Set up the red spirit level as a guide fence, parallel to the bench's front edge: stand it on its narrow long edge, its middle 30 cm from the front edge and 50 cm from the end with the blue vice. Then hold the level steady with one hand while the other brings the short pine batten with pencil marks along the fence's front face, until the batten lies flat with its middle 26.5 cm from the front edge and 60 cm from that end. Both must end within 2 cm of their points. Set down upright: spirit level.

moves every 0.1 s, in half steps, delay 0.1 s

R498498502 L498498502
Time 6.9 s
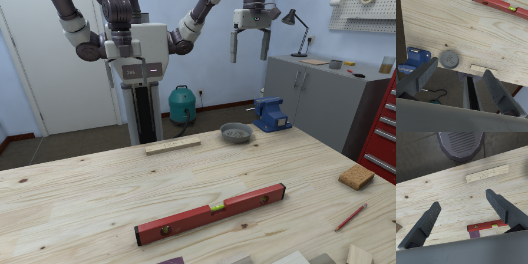C528 R434558450500600500593500536104e376456459 L538536444500600500407500464104e522467503

R500500502500502500500 L498500500500502500500
R502502502500506498460e501510486 L496504496498506498500
R504506504498512496460e500512482 L495508486496512498500e498498500
R509510505497520494460 L494512476492520497500e496496502
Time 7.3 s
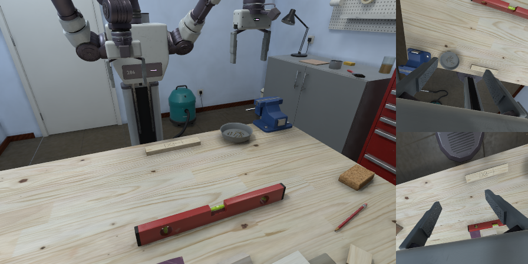C528 R435558450501600500594499533096e376457459 L538537443500600499406500467104e522468503

R509508507497518494460e502516478 L492510481494520497500e496498498
R505504506500510496460e497530462 L495504490e500502498
R498500502500502498460e492538453
R498500500500500500461e495546448
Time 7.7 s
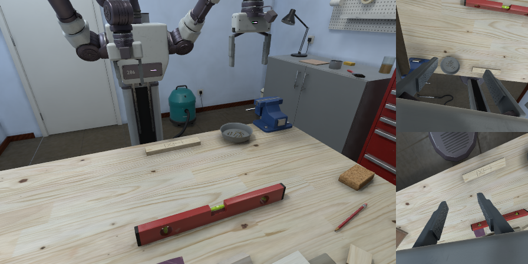C528 R436560451503600499597497524060e376460454 L538539439502600496403501477104e521467504

Re499548448
R500502502498502500500e504546451 L498500500498502500460
R507508505498514496500e509534465 L494510482494514497460
R517518510497528492500 L491522463489528495460
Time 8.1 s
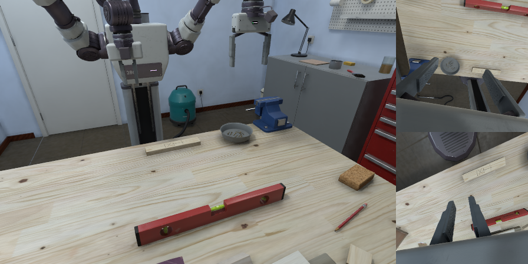C528 R436560451504600498597497523026e375469444 L538539439502600495402501478099e522467504

R525524514495536490500 L487534443487538493460e512528473
R529530513495536490500 L486538435487538495466e517542462
R531530513495536490500 L483540429487538495500e514546459
R532532515495536488500 L483542429487538493500e512546459
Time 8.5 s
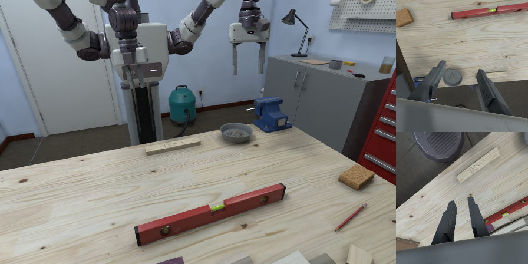C528 R442565453509599494600491499026e379472441 L535546427503599487400503503064e524471500

R530532515495538488500 L481542429485538493500e508546459
R530530515495538488500 L481540429485538493500e506548459
R530530515497538488500 L481540429485540493500e504552455
R530530515497536488500 L481540429485538493500e502554456
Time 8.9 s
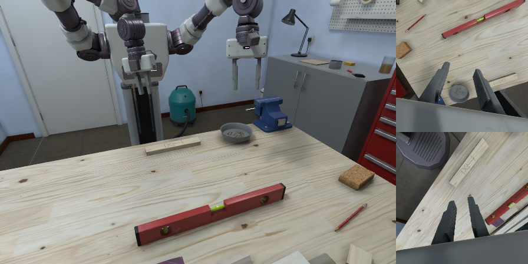C528 R448572455514598487595483473026e388474441 L532555412502597477405509528052e526480493

R529532513495536490500 L481540429485538493500e496550456
R529532513495536490500 L481540429485538493500
R530530515495536488500 L482538431486538495500
R528530516495538488500 L479540430487538495500
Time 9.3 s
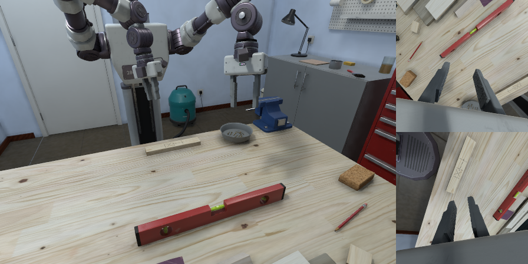C528 R455579458516597480584476451026e401476442 L529563398499595468416517552052e525489485

R527530514495536490500 L480538432487538493500
R527532514495538490500 L477540430485540493500
R527530514495538488500 L480540432485538493500
R527528514495538488500 L480538434485538493500
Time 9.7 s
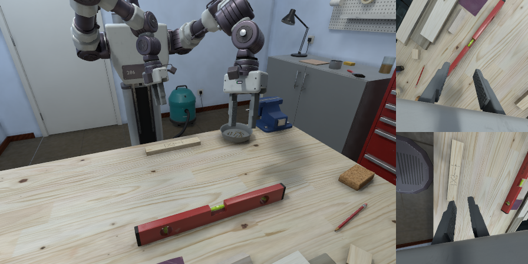C528 R461585460517595473566469432026e415479446 L525572383493592461434525571052e521498476

R523526512495536488500 L481532442485538493500e460570454
R519524510495534490500 L481528448485538493500e456574456
R515518507495532490500 L484522457487534495500
R511512505497528492500 L487516467489528495500
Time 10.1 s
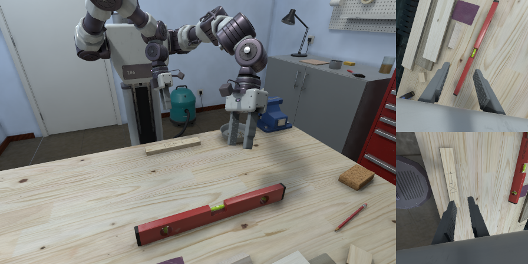C528 R466591462515593465545462419026e428483452 L522579371485588456455534583052e513511467

R507508505497520494500 L488508481492520497500
R502504504498512496500 L489506491494514497500
hold
R498498502500502498500
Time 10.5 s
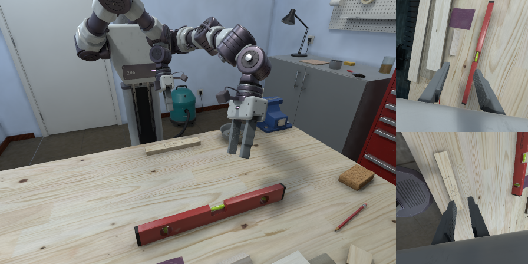C528 R468592463514591462533459415026e433485456 L520581367481587454467539586052e508518464

hold
L496498504
hold
hold
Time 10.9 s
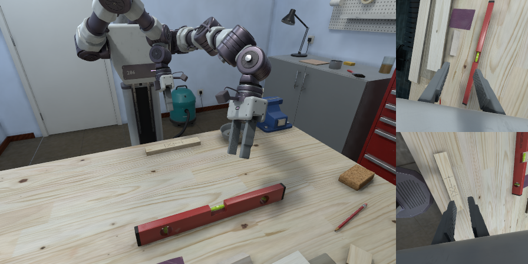C528 R468592463515591462532459415026e433485456 L521581367481587454467539586052e508519464

hold
hold
R496498502 L495498509
R494498503 L493496511
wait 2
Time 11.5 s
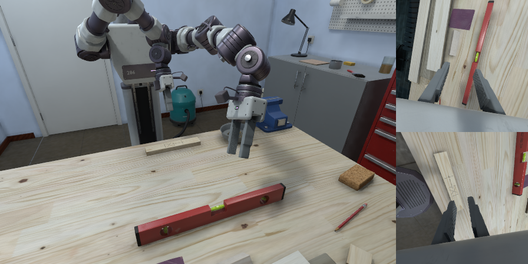C528 R467592463515591462532459415026e433485456 L520581367481587454467539586052e509518464

hold
hold
R498504502 L496506504
R498516502e500516500 L497516506e496526496
R498532502e498532500 L497532506e498542498
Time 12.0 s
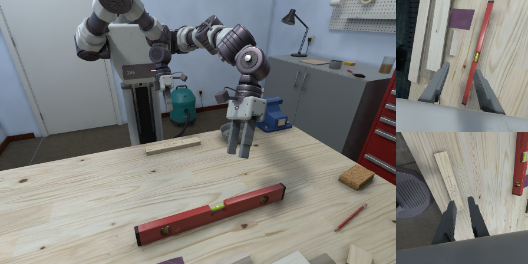C528 R467593463515591462532459415026e433485456 L520582367481587454467539586052e509517464

R498546500e498546498 L497544506e498554498
R498556500e501556494 L496554504e498560496
R496554500e503556494 L496552504e496560496
R496548502e499552494 L496548504e496556496
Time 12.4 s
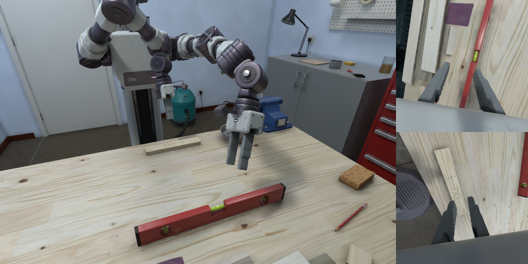C528 R467603463514591462532459415026e434493457 L520591367481587454467539586052e509526464

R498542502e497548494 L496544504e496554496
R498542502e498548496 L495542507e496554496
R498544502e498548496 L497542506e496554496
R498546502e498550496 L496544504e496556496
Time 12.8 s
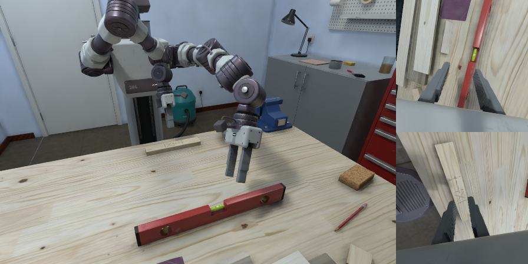C528 R467612463514591462532459415026e434503457 L520601367481587454467539586052e509535464

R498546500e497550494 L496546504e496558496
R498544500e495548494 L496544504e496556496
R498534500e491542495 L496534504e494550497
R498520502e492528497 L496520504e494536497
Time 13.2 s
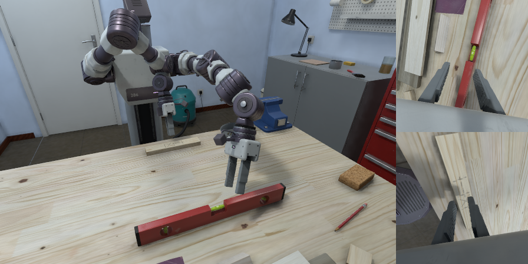C528 R467622463514591462532459415026e434512457 L520610367481587454467539586052e509545464

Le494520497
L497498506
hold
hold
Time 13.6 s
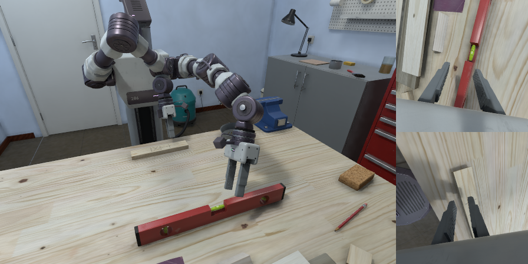C528 R468623463515591462532459415026e433515457 L520612367481587454467539586052e509548464

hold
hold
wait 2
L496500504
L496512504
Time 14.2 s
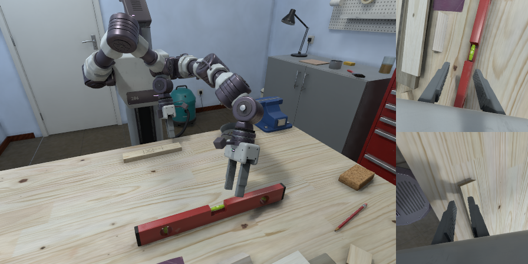C528 R468623463515591462532459415026e433515457 L520612367481587454467539586052e509548464

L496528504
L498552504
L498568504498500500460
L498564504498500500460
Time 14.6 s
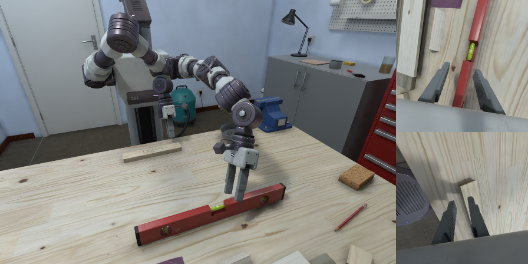C528 R467623463515591462532459415026e433515457 L520617367481587454467539586052e510551464

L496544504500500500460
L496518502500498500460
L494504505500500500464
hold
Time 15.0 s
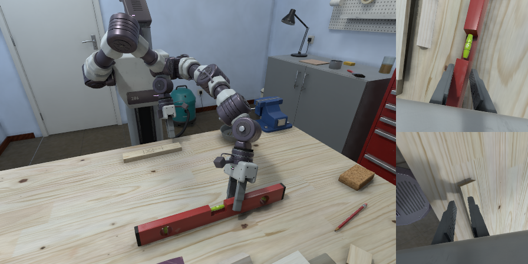C528 R468623463515591462532459415026e433515457 L520627367481586453467539586034e510557464

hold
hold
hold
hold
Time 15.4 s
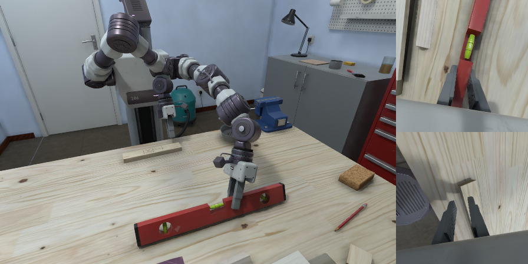C528 R467623463515591462532459415026e433515457 L520627367481586454468539586022e510557464

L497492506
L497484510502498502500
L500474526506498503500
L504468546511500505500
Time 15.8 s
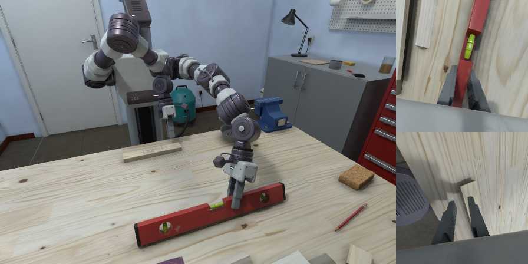C528 R468624463514591462532459415026e433515457 L520627368481587454467538586021e511556464

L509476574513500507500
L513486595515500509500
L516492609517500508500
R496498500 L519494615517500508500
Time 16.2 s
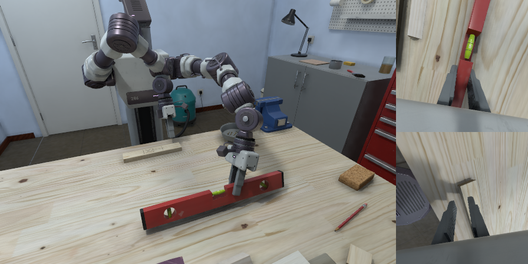C528 R467623463515591462532459415026e433515457 L522623380479590462466530589021e521547471

R487498495 L517496617517500508500
R477498490 L517496617517500510500
R460500480 L517498615519500510500
R447500469 L516498609519500510500
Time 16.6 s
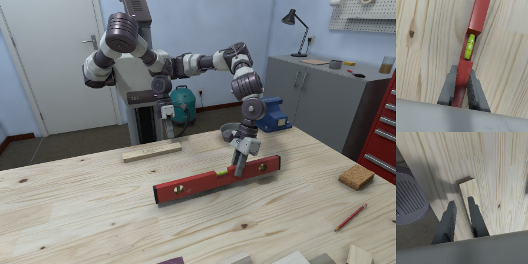C528 R466623462514591462532459415026e432515456 L527623403474593473465517592021e537540485

R436498462500498500500 L511500593517500508500
R434498460 L507504574517500508500
R439498466 L504512548513500507500
R451500472 L503518528508500503500
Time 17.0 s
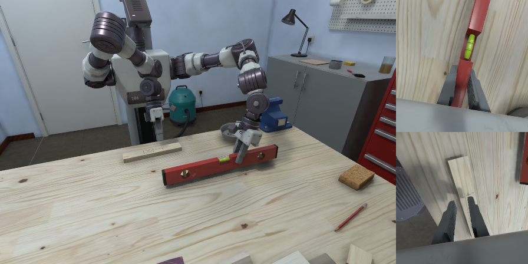C528 R454623455515591462533459415026e422514448 L530624422470594484464504593021e544538494

R468500483 L501518512
R483498494 L499510506500500502500
L498502502
R498498502
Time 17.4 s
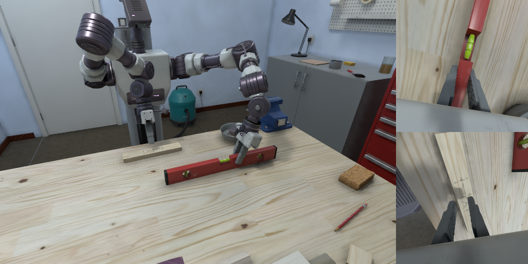C528 R447623451515591462533460415026e416515443 L530628425468594488464500593021e545540494

hold
R498500500
hold
R500508498
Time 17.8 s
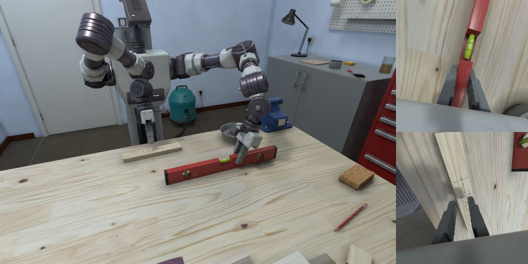C528 R447623451515591462533459415026e416515443 L530628425468594488465500593021e545540494

R501522492500498500500
R501534490e511534485
R499538494
R504528496
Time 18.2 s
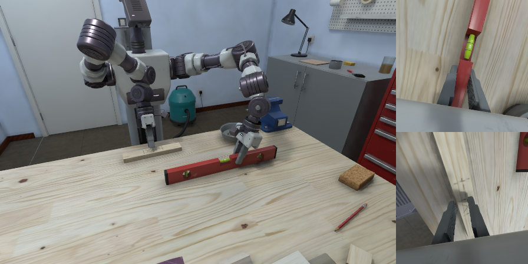C528 R448628449515591462534460415026e417518441 L530628425468594488465500593021e545540494

R509514489
R523506472500502500500
R542506450
R556506431
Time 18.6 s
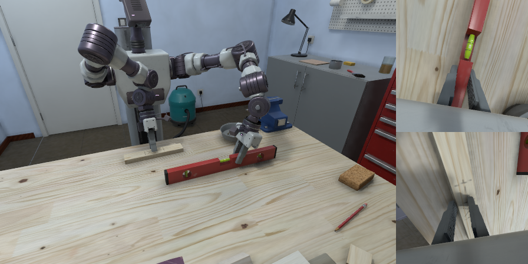C528 R451630445515591462533459415025e418522440 L530628425468594488464500593021e545540494

R567506418
R572506409502502498500
R574506407e501528488
R568506415e514524497
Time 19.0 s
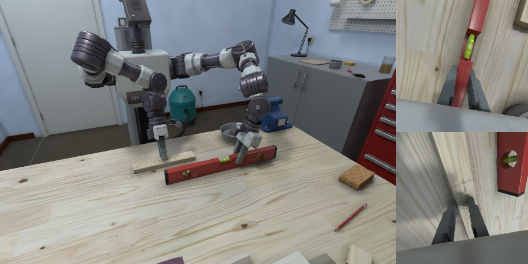C528 R465630429514591462532459415025e414527435 L530628425468594488464500593021e545540494

R560506432500500500500e520526500
R550506453
R546506478
R552506501
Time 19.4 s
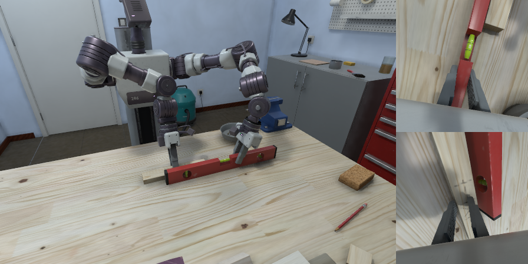C528 R476630417514591462532459415025e417530435 L530628425468594488464500593021e545540494

R562506518
R565506526
R563506528
R554506523
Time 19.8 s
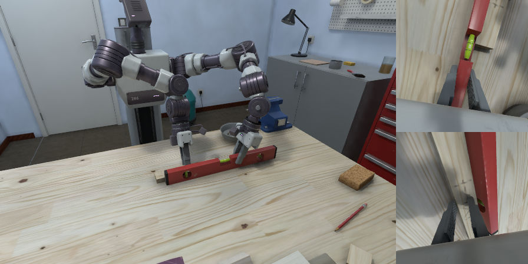C528 R488630419514591461532459415026e426533439 L530628425468594488464500593021e545540494

R538506519
R521506512
hold
R505506506 L496500502
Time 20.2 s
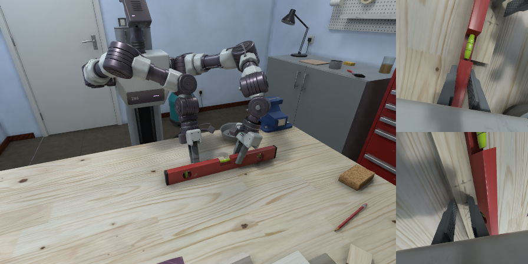C528 R494630421514591461532459415026e433534444 L531628425468594488464500593021e545540494

hold
hold
hold
R499494510 L496502502500502500512
R497484514
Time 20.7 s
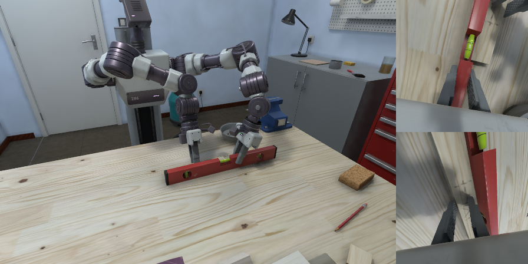C528 R494630421514591461532459415026e433535444 L531628425468594487464500593022e545540495

R497484512
R495486507 L496494500500500500540
R488480505 L496478500
R481466508500500500540 L498458500
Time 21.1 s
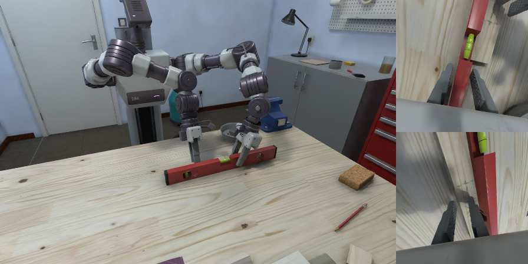C528 R494628423514591462532459414026e432533444 L530628425468594488465500594042e545540495

R469442515500500500540 L498428502
R460424520500500500540 L496404502
R454414520500500500535 L496390502
R454416520 L496392502
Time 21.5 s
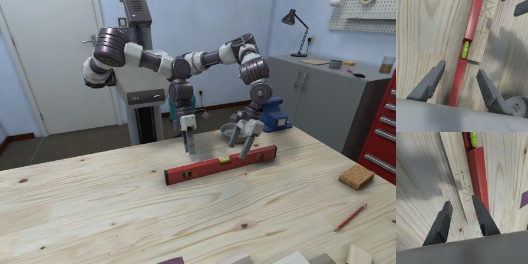C528 R488616426514591462532459415048e426524444 L530613425468594488465500594070e544533496

R461432516 L498414502
R473452513e475464508 L498442502
R485476507 L498472500
L498490500
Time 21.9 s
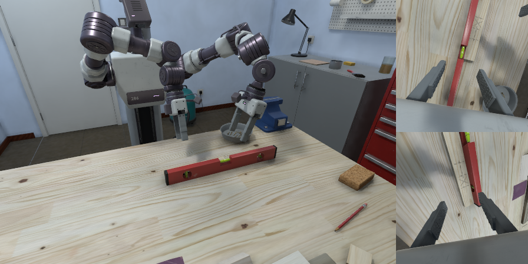C528 R482604429514591462532459415070e418514445 L530597425468594488465500594070e539524496

R498498500500500500500
hold
hold
hold
hold
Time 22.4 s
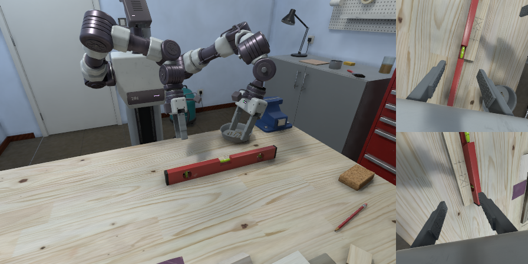C528 R481603429514591462532459415070e418513446 L530597425468594488465500594070e539523496

L498498500
hold
L498500500
hold
hold
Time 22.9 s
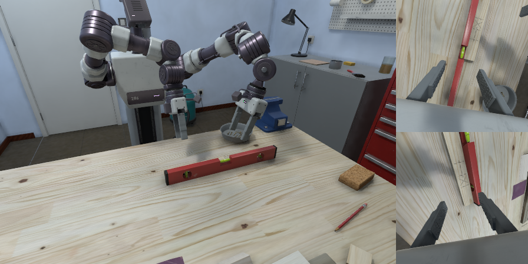C528 R481603429514591462532459415070e418513446 L531597425468594488465500594070e538523496

hold
hold
hold
hold
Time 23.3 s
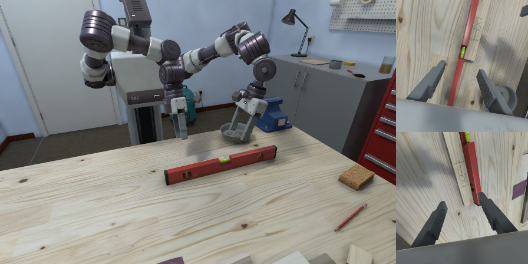C528 R481603429514591462532459415070e418513446 L531597425468594488465500594070e538523496

hold
hold
hold
hold
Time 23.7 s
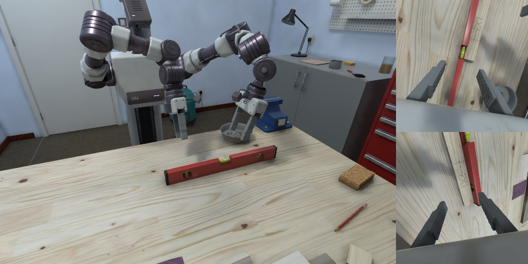C528 R481603429514591462532459415070e418513446 L531597425468594488465500594070e538523496

done
